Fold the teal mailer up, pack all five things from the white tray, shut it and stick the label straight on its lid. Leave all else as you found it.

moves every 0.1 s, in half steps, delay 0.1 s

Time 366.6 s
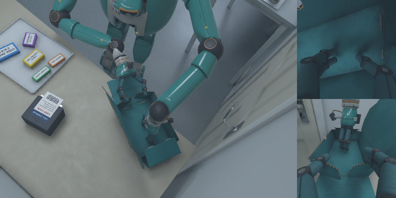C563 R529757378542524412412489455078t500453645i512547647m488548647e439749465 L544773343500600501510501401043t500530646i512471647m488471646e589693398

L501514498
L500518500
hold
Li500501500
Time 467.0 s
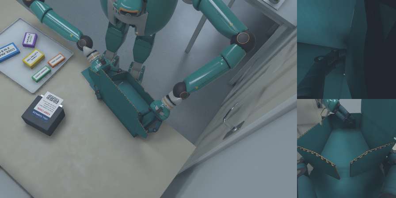C563 R506771394562534430425498433126t500409635i512587638m488586640e410737479 L537770347440566454568510427013t500521647i512493647m488488644e623691411

Ri500498501m500498501
Rt500502502
Rt500503502i500497501 Li500496499
Rm500498501 Li500493499
R499502497 Li500493499
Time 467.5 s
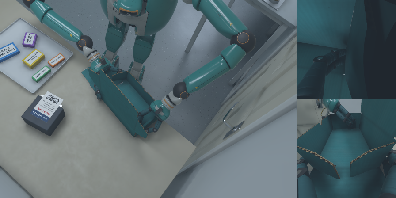C563 R506771394562534430426498433126t500409635i512586638m488585640e410737479 L537770347440566454568510427015t500521647i512490647m488488644e623691411

Rt500504502m500497501 Li500493499
R500500500 Li500497499
Ri500497501 Li500502499
hold
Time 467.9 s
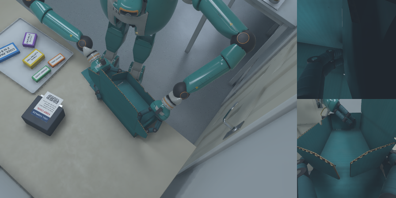C563 R506772394562534430426498433126t500410635i512586638m488585640e410737479 L537770347440566454568510427018t500521647i512484646m488487645e623691411

Rt500502501i500502499m500499500 Li500510499m500508500
Rt500504502i500501500m500497501 Li500511498m500507501
Rt500508504i500498502m500494503 Li500511498
Rt500511507i500492505m500491505 Li500512496m500503501
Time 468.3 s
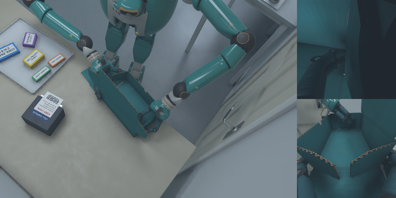C563 R506772394562534430426498433126t500411636i512587637m488585639e410737479 L537770347440566454568510427012t500521647i512492645m488492646e623691411

Rt500512506i500490505m500489505 Lt500497499i500513494m500501500
Rt500511506 Lt500498500i500514493m500503500
Rt500508505i500495503m500492504 Lt500498499i500513492
Rt500505503i500499501m500495503
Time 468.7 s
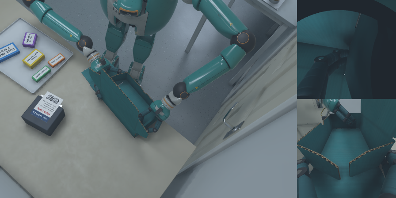C563 R506771394562534430426498433126t500412637i512584639m488583641e410737479 L537770347440566454568510427007t500522647i512500642m488495646e623691411

Rt500503502i500500501m500497502 Li500496501
Rt500502501i500501500m500498501 Li500493502
Rt500501500i500501499m500499500 Li500490503
Rt500501500i500501499 Li500492503m500501500
Rt500499500m500499500 Li500499501
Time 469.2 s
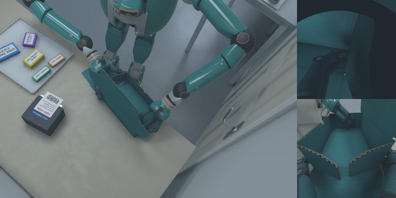C563 R506772394562534430426498433126t500411636i512587638m488584640e410737479 L537770347440566454568510427011t500521646i512493644m488494647e623691411

Li500504499m500503499
Rt500502501i500497501m500498501
Ri500499501m500500501
Rt500502501
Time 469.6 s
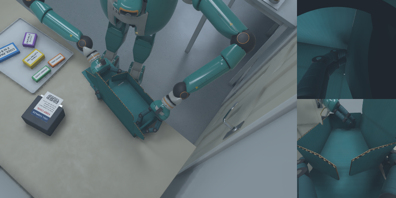C563 R506772394562534430425499433126t500409636i512588637m488584640e410737479 L537770347440566454568510427010t500521646i512494644m488494647e623691411

hold
Ri500497502m500498501
R502500501
Ri500498501m500499500
R502500501t500501501
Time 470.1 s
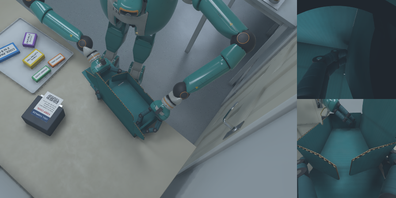C563 R506772394562534430425498433126t500409635i512588638m488585640e410738479 L537770347440566454568510427010t500521646i512495644m488494647e623691411

Ri500499500
Rm500501500
hold
hold
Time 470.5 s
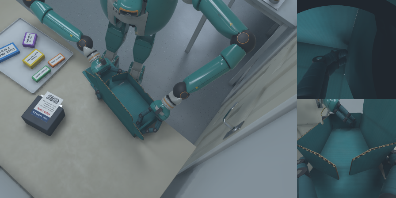C563 R506772394562534430425499433126t500409635i512589637m488586640e410738479 L537770347440566454568510427010t500521646i512495644m488494647e623691411

Ri500499501m500499501 Li500509494m500504496
Li500512493
Li500514492m500503497
Rm500499500 Li500514491m500501499
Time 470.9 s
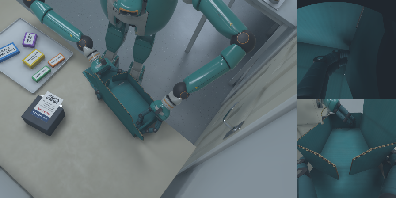C563 R506772394562534430426498433126t500409635i512589637m488586640e410738479 L537770347440566454568510427006t500522646i512500641m488497644e623691411

hold
Rt500501500 Li500513491m500502498
hold
hold
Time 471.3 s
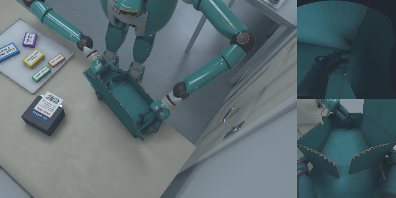C563 R506772394562534430426498433126t500409635i512589637m488585640e410738479 L537770347440566454568510427006t500524647i512503639m488498642e623691411

hold
hold
L500502500504500505500
Rt500501501m500499500 L500502500505500510500
L500504500504500512500
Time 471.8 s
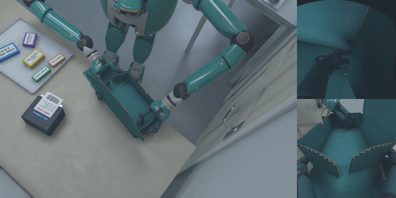C563 R506772394562534430425498433126t500409635i512589637m488585640e410738479 L537770347438564455568514428006t500524647i512503639m488498642e623691411

L500504500504500512500
L500504500502500508500
hold
hold
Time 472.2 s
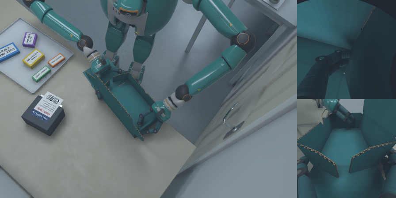C563 R506772394562534430426498433126t500409635i512589637m488584640e410738479 L537770347434561455567519428006t500524647i512504638m488498642e624692411

L498506499498500503500
L498508499496500507500
Rm500501500 L500512500495500509500
L501514498492500509500
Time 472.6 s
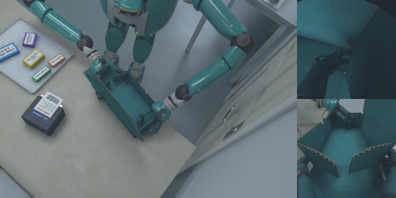C563 R506772394562534430425498433126t500409635i512589637m488584640e411738479 L536770347433558454567520428007t500525647i512504638m488498642e626696413

hold
hold
hold
hold
Li500493505m500496503
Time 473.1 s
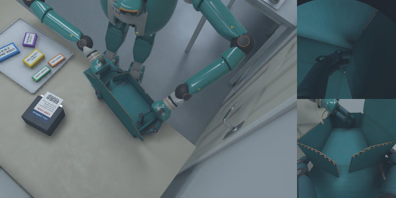C563 R506772395562534430426498433126t500409636i512589637m488585640e411738479 L536770347433558453567519428007t500525647i512505638m488498642e627699414

Li500492506
Li500490506m500496503
Li500491505
Li500496503m500499501
